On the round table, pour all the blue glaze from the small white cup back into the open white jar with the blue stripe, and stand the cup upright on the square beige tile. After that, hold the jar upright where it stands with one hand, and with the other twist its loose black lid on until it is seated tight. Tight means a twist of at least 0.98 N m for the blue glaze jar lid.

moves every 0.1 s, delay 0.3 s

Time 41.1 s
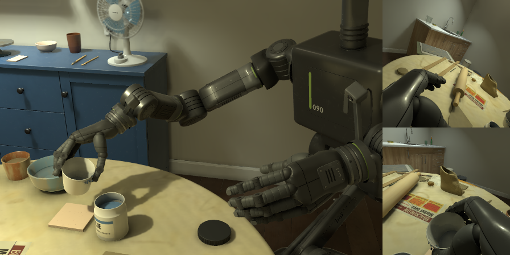C524 R432618445496575433401487491066t516513624i520598627m504590625r488590622l472591609e497614543 L521587387423547543553509585096t515512623i521394624m504394625r487393622l472396602e619630392

R500522500498500498500 L497503502
R501515500 L500501501
R501506500
L501499500500500499500
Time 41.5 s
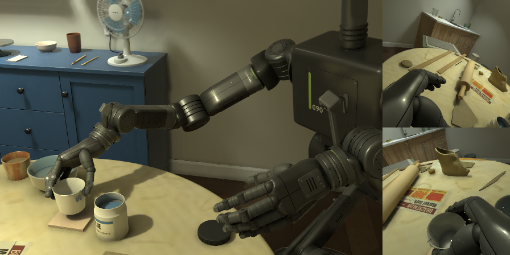C524 R429630445507566425400500491066t516513624i520598627m504590625r488590622l472591609e500618543 L518592388424550542551506586096t515512623i521394624m504394625r487393622l472396602e617631393

R501500501
hold
L501499501
hold
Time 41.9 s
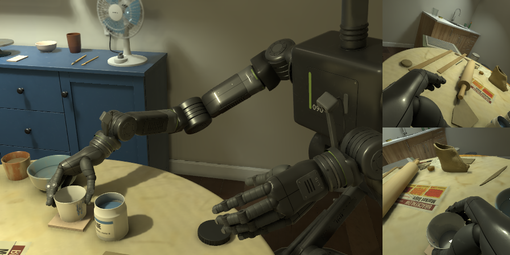C524 R429632445506566425400500491066t516513624i520598627m504590625r488590622l472591609e500619543 L518592388425551542551505586096t515512623i521394624m504394625r487393622l472396602e617631393

L501498501
L501497501
hold
hold
